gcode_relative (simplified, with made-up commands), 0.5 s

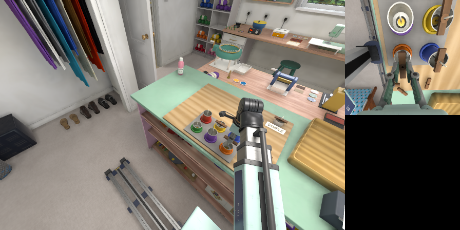R 500 265 125, 0 0 -100, 100 -1 0, 18. Base. Camera 13 225 724, 49 47 -74, 69 -73 0

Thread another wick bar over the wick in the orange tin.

G91 G1 X-0.1 Y0.0 Z-17.8 A0.0 B0.0 C0.0 S9.9
